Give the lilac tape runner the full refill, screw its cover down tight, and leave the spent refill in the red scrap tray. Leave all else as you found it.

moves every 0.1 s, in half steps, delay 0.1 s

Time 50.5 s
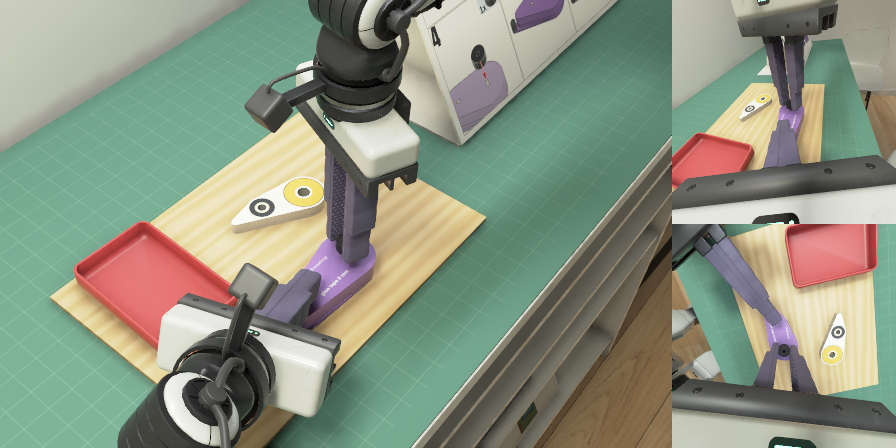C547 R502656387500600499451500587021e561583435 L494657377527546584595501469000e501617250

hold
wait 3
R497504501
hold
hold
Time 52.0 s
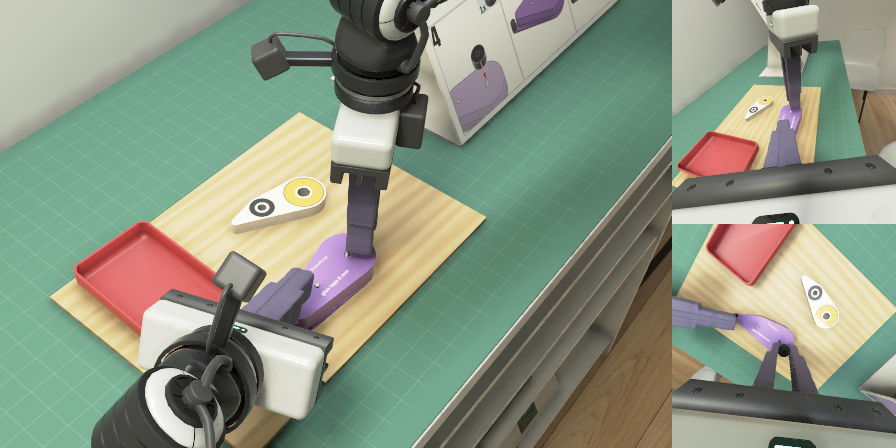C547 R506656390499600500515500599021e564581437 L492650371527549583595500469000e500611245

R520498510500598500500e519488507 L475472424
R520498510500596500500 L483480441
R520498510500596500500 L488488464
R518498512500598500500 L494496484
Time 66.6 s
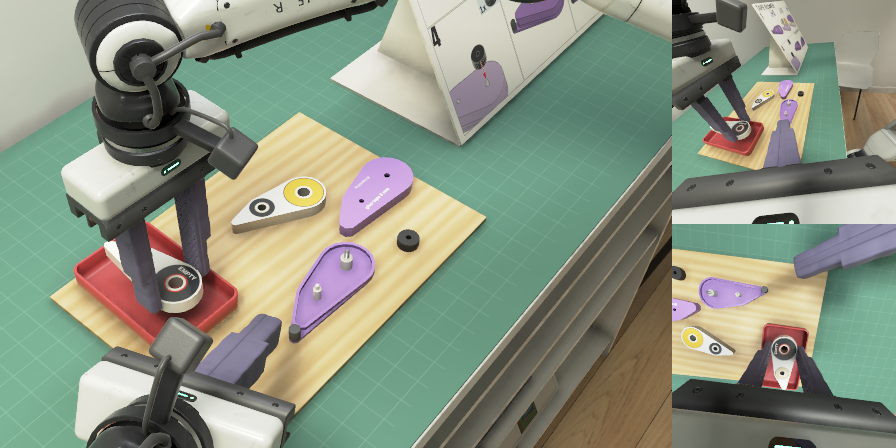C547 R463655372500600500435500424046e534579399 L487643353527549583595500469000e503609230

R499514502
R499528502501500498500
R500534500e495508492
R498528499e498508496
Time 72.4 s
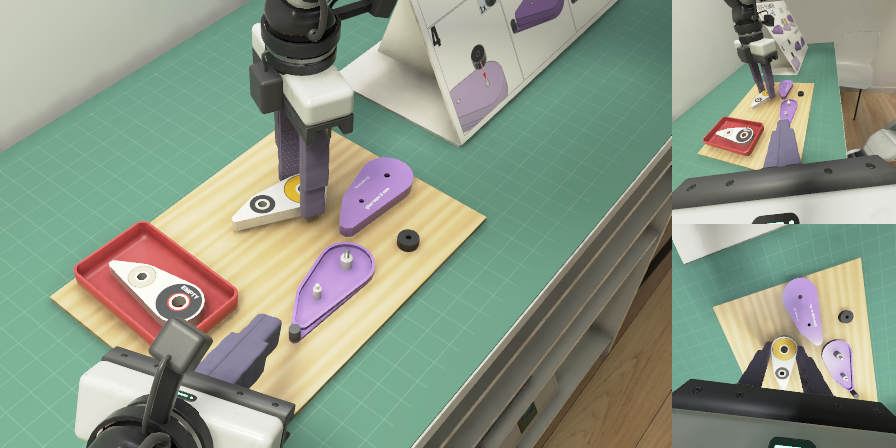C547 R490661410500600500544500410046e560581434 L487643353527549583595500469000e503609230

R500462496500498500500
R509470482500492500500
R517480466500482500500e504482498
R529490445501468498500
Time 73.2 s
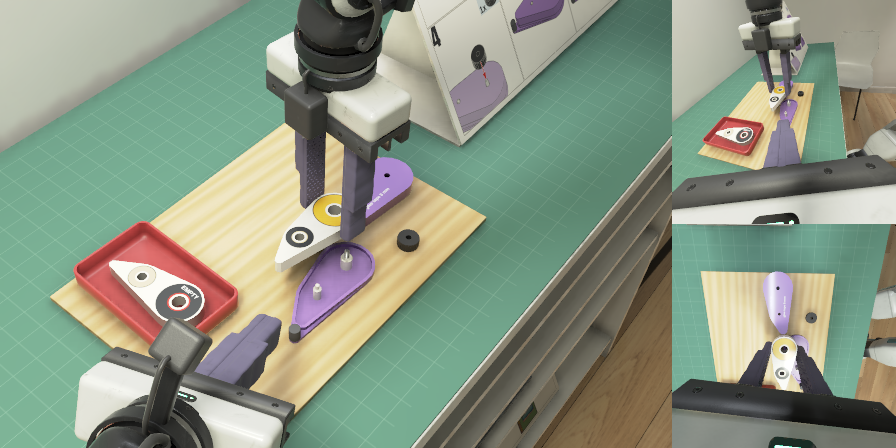C547 R499653392500600500573500432046e561576433 L487643353527549583595500469000e503609230

R513516475
R505512492498498499500
hold
hold
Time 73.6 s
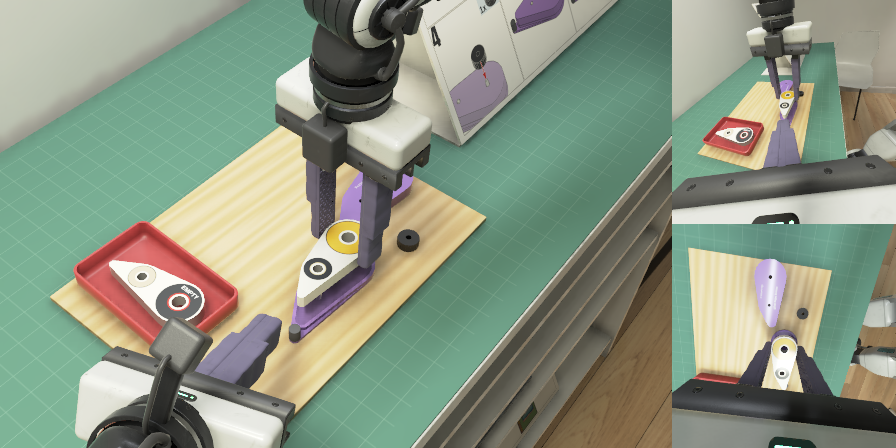C547 R502655387500600500578499438046e560576433 L487643353527549583595500469000e503609231

R500500500
R498504499502500501500
R498508499
R500508500500498500500
R500508500
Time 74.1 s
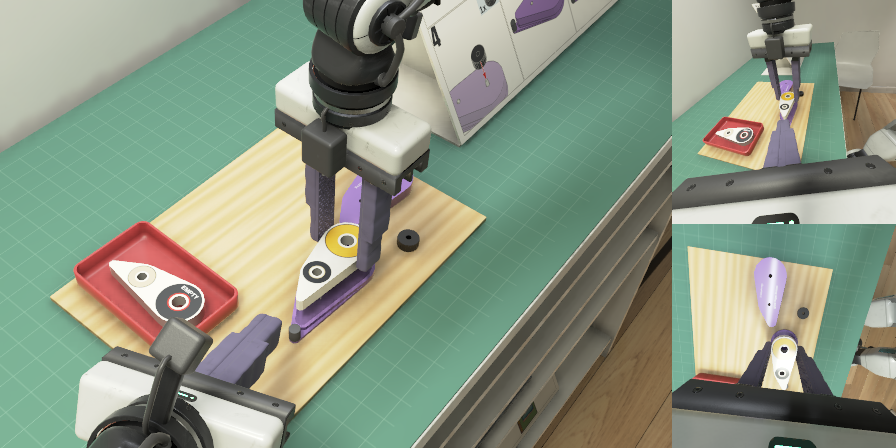C547 R502656387500600500578500438046e560577433 L487643353527549583595500469000e503609230

R499510502
R500510500
R500510500
R500510500
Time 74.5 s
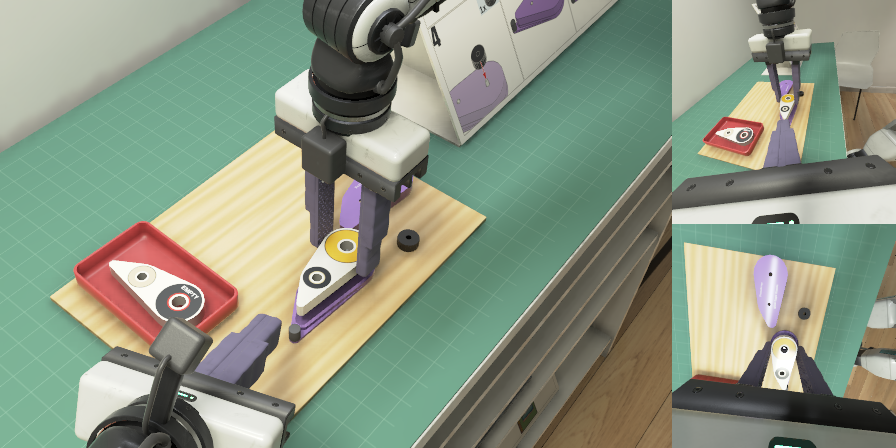C547 R502659387500600500579500438046e560578433 L487643353527549583595500469000e503609230

R500508500
R500508500
R500510500
R500510500
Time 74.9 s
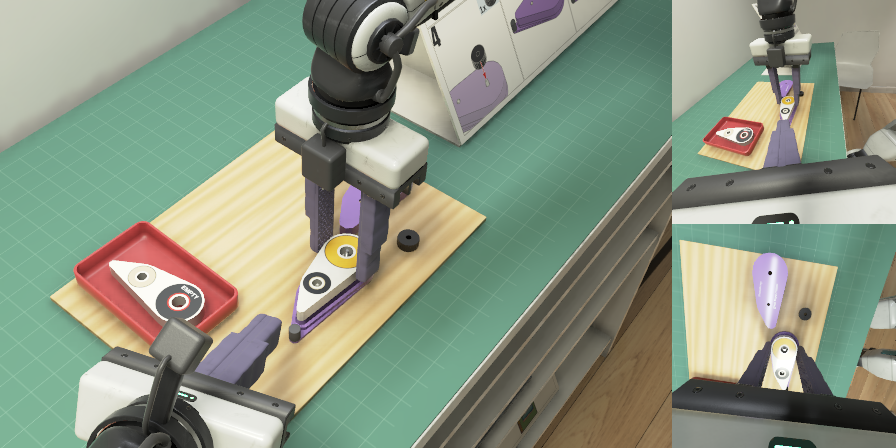C547 R502661387500600500579500438046e559579433 L487643353527549583595500469000e503609230

R500508500
R500508500
hold
R500502500
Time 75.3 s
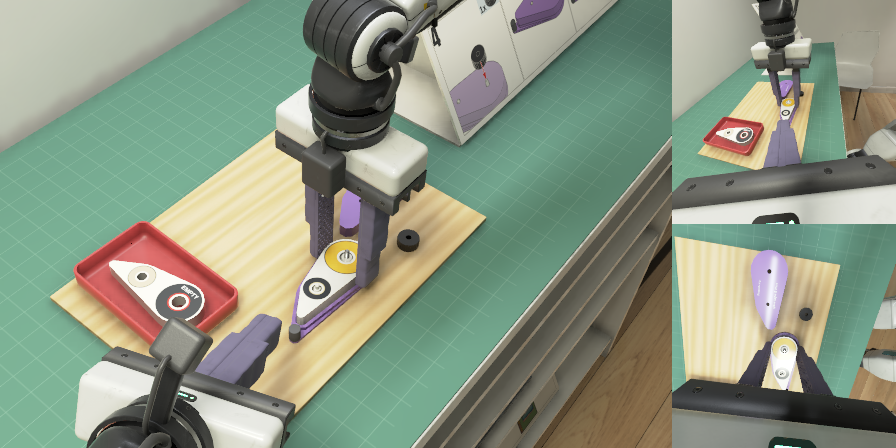C547 R502662387500600500579500438046e559579433 L487643353527549583595500469000e503609230

hold
hold
R500502500500500500515
hold
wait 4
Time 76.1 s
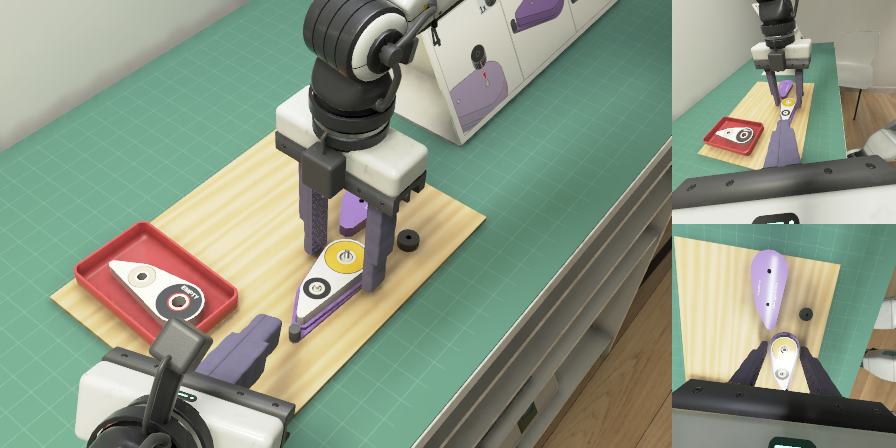C547 R502663387500600500579500438061e559580433 L487643353527549583595500469000e503609230

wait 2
R500484500
R500466500e507482500
R501458506e512476500
R505462518500500500510
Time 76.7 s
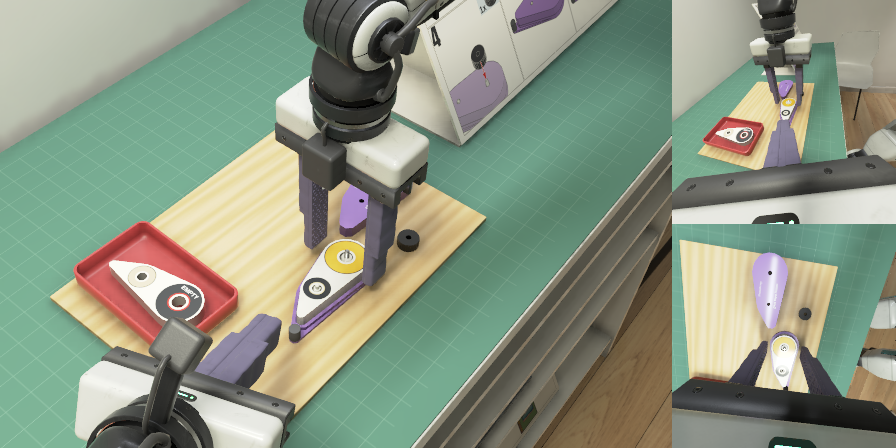C547 R502659387500600500579500438061e560578433 L487643353527549583595500469000e503609230

R515474543
R524488566
R531496582
R532500587
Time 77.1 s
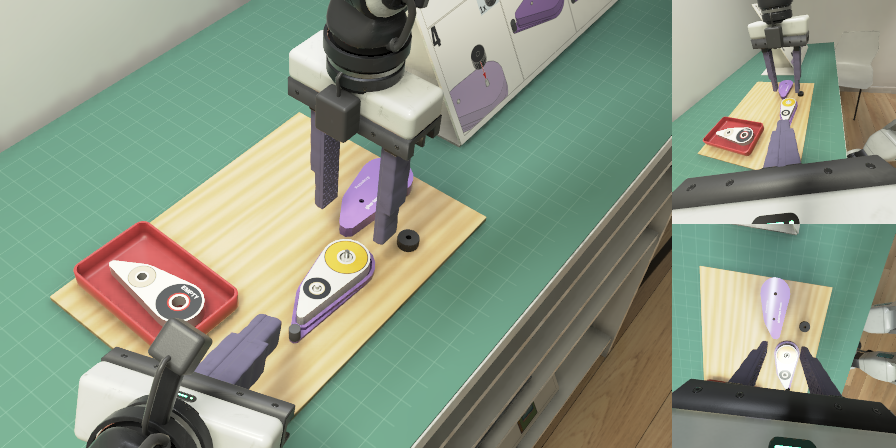C547 R505653396500600500579500438061e567577437 L487643353527549583595500469000e503609230

R528502582501502498500
R524504570
R517510547e530506512
R510516525
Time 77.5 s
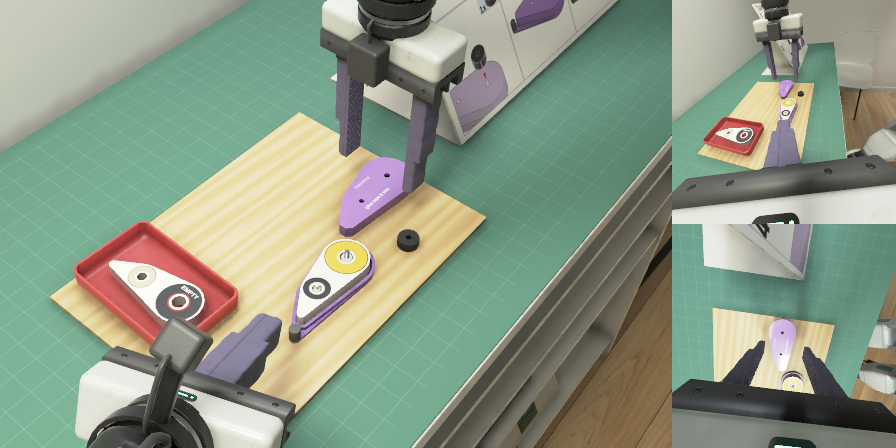C547 R511653414500600500578500438071e580581444 L487643353527549583595500469000e503609230

hold
hold
R500500500
hold
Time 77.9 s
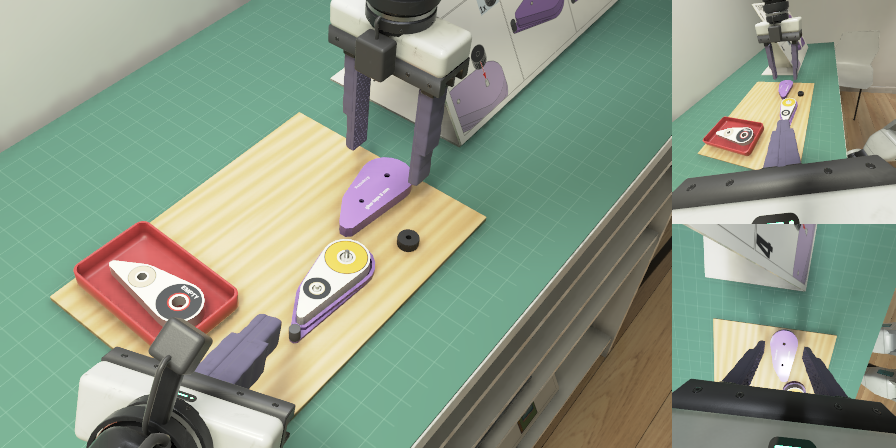C547 R512655417500600500578500438071e582581445 L487643353527549583595500469000e503609230

R500504500
R500518500
R500532500
R500538500
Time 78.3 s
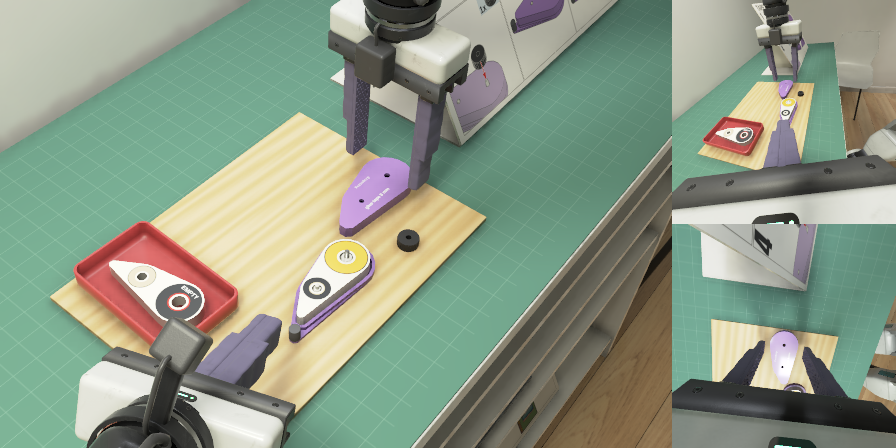C547 R512658417500600500578500438071e581582445 L487643353527549583595500469000e503609230

R500534500
R498520499501498503500
R500506500
R500500500500500500500
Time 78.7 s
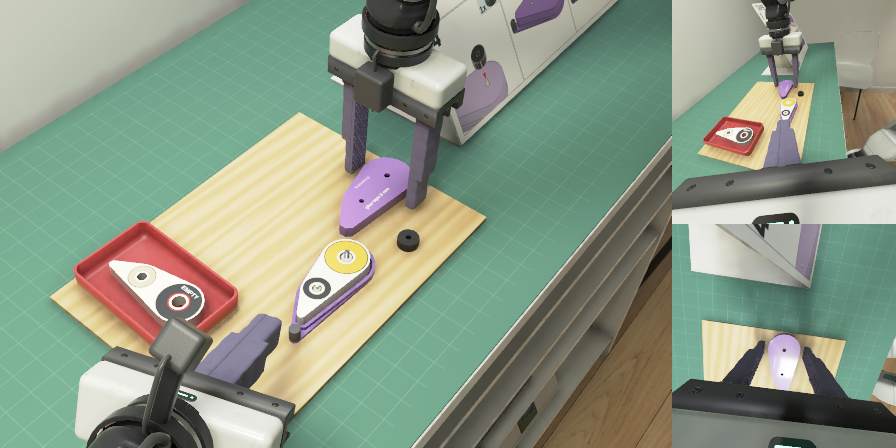C547 R512664417500600500579501439071e581584445 L487643353527549583595500469000e503609230

R500498500
hold
R500498500500500500460
R500500500500500500460
R500500500500500500460
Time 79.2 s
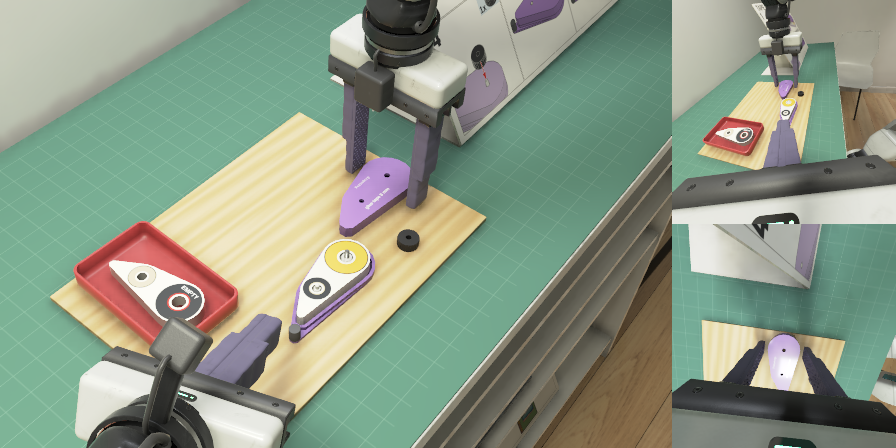C547 R512664417500600500579500438071e581584445 L487643353527549583595500469000e503609230

R500500500500500500460
R500500500500500500490
R500500500500500500490
R500500500500500500490
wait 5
R500484500
R500468500
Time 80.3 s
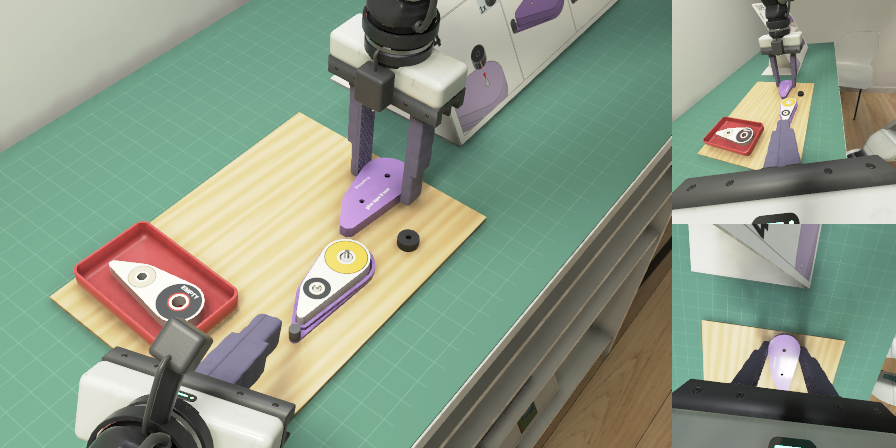C547 R512664417500600500579500438056e581584445 L487643353527549583595500469000e503609230

R498458499
R497460493
R491468473e485480490
R483480449e468478484
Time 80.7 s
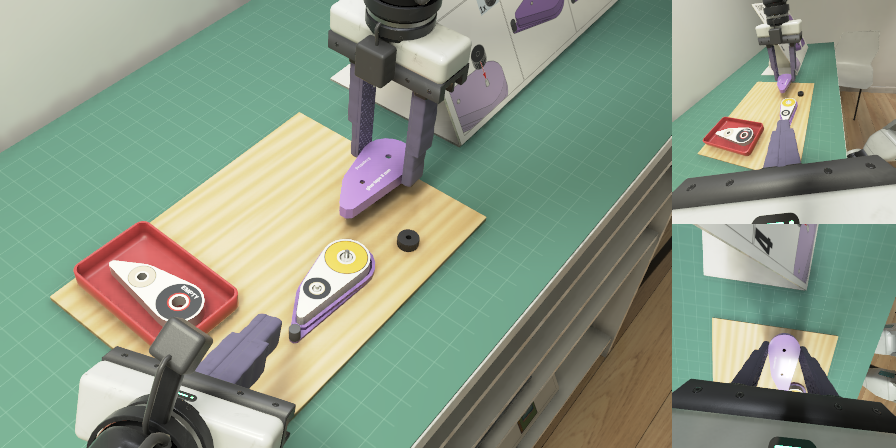C547 R512656416500600500579500438056e581582445 L487643353527549583595500469000e503609230

R473490423e445480474
R467500407e435478465
R466502405
R469502416
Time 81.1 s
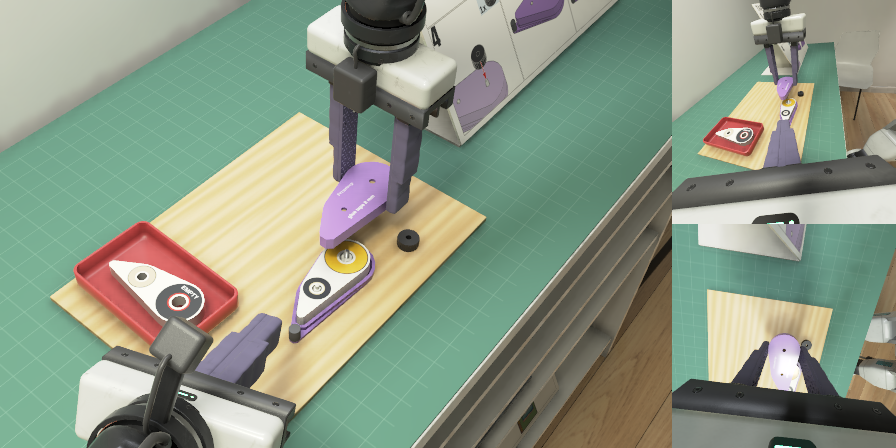C547 R507653401500600501579500438056e570577439 L487643353527549583595500469000e503609230

R480512442
R490520472
R497514491
hold
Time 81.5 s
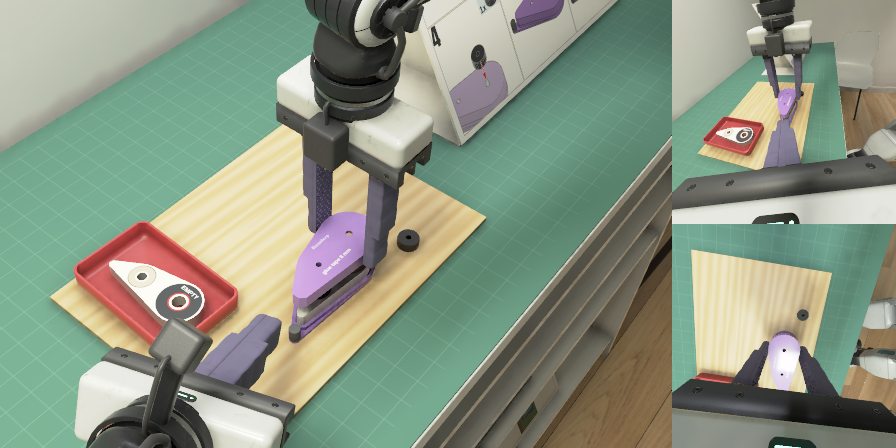C547 R502656387500600501579500438056e560576433 L487643353527549583595500469000e503609230

hold
R500500500
hold
R500504500
R500508500
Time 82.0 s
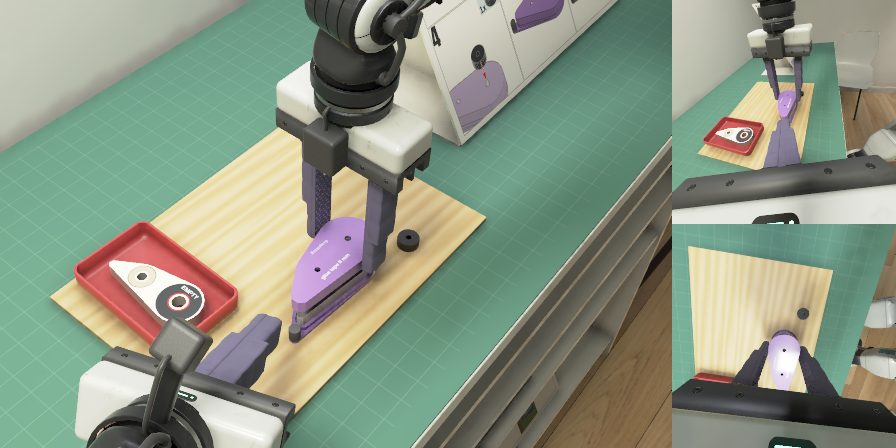C547 R502656387500600500579500438056e560576433 L487643353527549583595500469000e503609230

R500510500
R499508502
R499508502
R500510500
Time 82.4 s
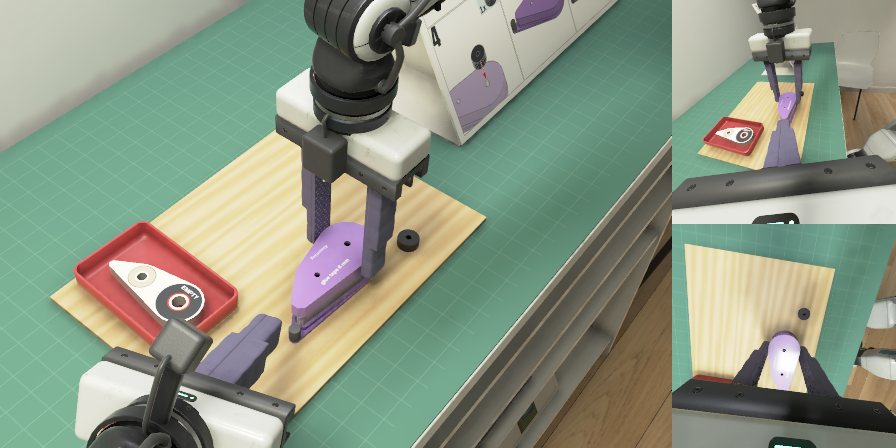C547 R502658387500600500579500438056e560577433 L487643353527549583595500469000e503609230

R500510500
R500508500
R500508500
R500510500
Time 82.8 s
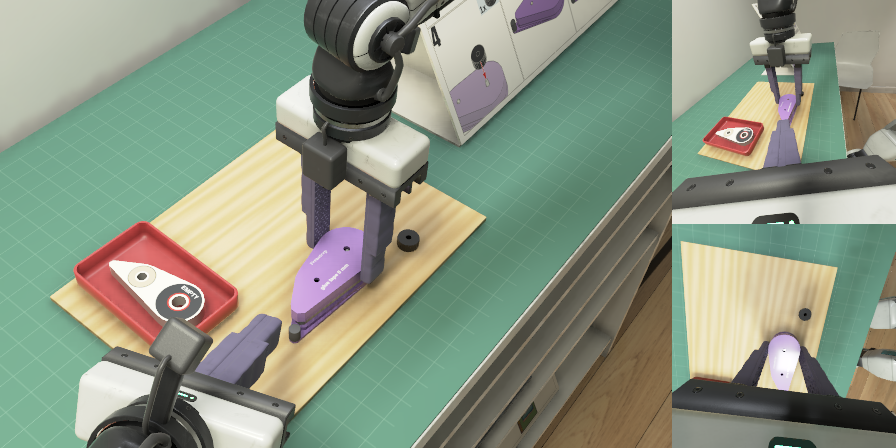C547 R502660387500600500579500438056e560578433 L487643353527549583595500469000e503609230

R500510500
R500508500
R500504500
R500502500
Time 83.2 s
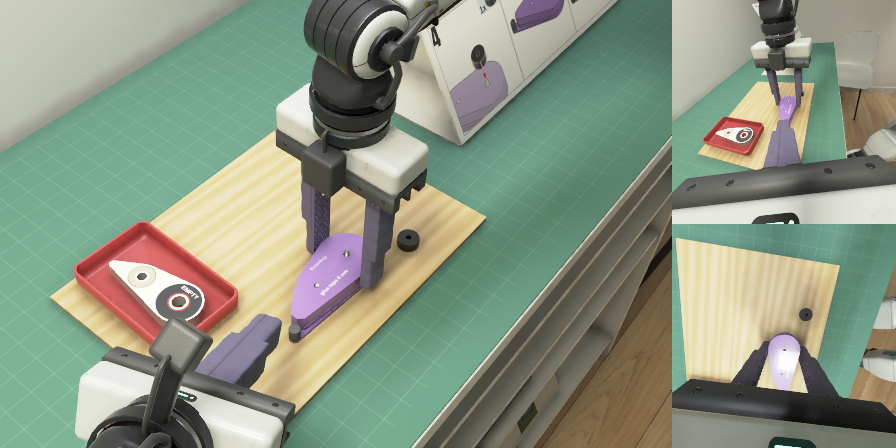C547 R502662387500600500579500438056e559579433 L487643353527549583595500469000e503609230

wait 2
R500502500500498500515
hold
R500502500500500500500
hold
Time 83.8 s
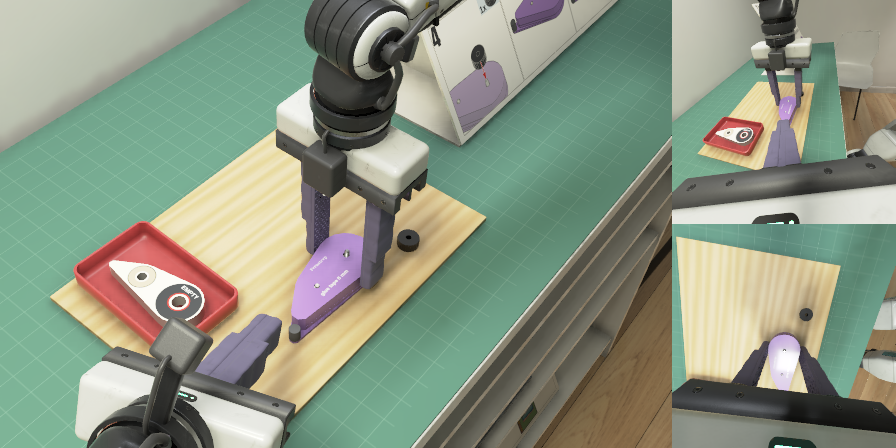C547 R502662387500600500579500439056e559579433 L487643353527549583595500469000e503609230

hold
hold
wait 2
R500480500
R502462501
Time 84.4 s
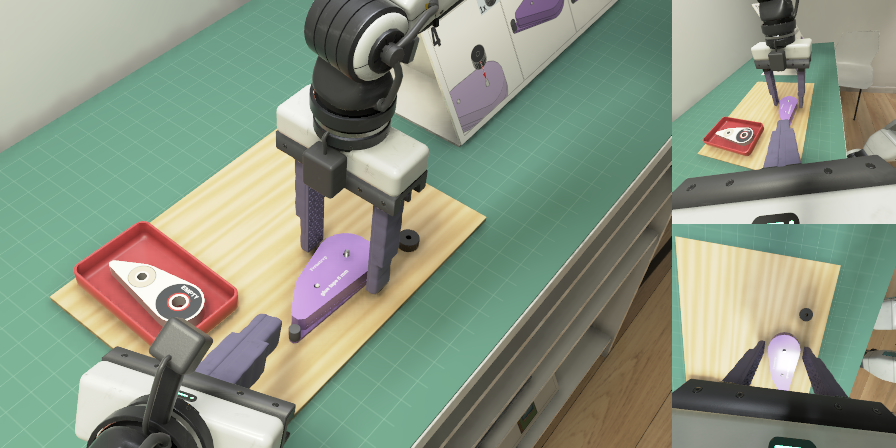C547 R502662387500600500579500439071e559579433 L487643353527549583595500469000e503609230

R508460503500492500500
R516466508500478500466
R524478515500446500500e527496517
R533490519500416500500e532502521
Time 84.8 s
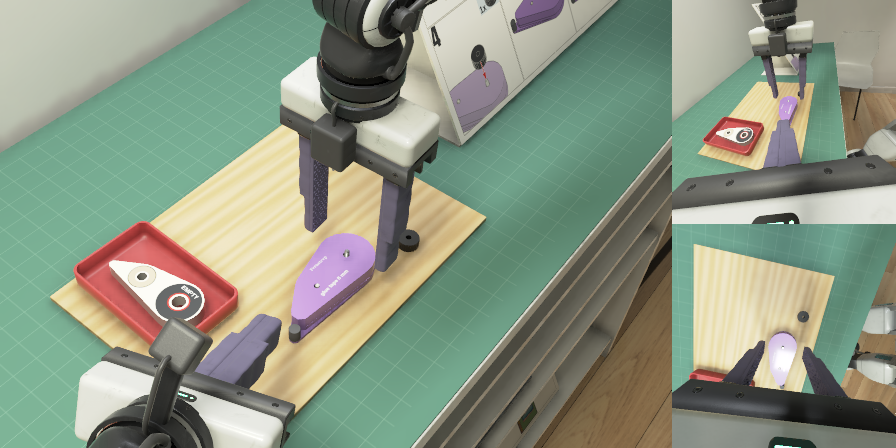C547 R504654388499600500584501445071e562576434 L487643353527549583595500469000e503609230

R540498523500404500500e539508525
R543500525501400498500
R541500522499404497500
R534504517499414497500
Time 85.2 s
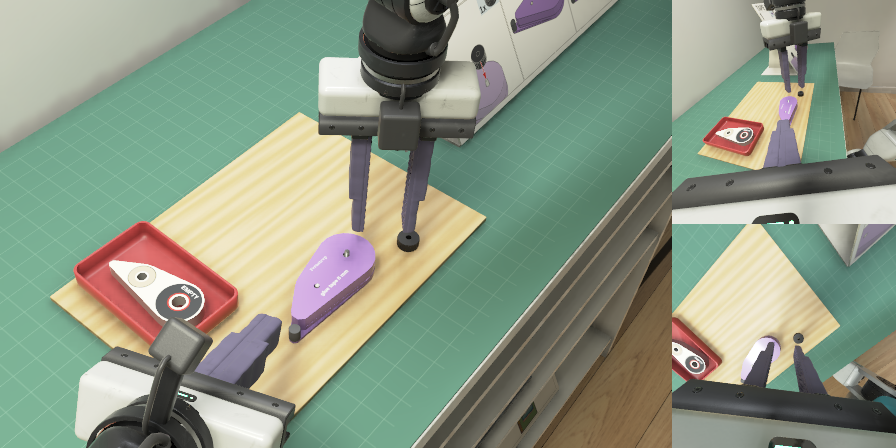C547 R511653392499600500600501503037e571578440 L487643353527549583595500469000e503609230

R523510512501444498500
R516516508501476498500
R509512504
R502504501500500500500
